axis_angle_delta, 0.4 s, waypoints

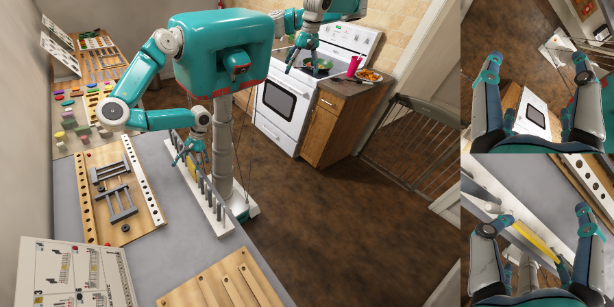R 258 -322 110, 9 -33 -94, -99 5 -11, 92, tips 0 -54 123, 77 0 121, 0 51 124, -76 0 121. L 330 151 446, 0 0 -100, 0 -100 0, 126, tips 0 73 123, 73 0 123, 0 -73 123, -73 0 123. Base. Camera 858 -546 764, -59 42 -69, 56 83 3

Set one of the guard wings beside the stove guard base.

right position: 0.0 0.0 5.6; gripper: 9.4; thumb: 0.0 0.0 0.0; index: 1.0 0.0 -0.5; middle: 0.0 0.4 0.0; ring: -1.0 0.0 -0.5
left position: 0.0 0.0 0.0; rotation: -0.07 -1.00 0.01 0.1
base: 0.0 0.0 0.0
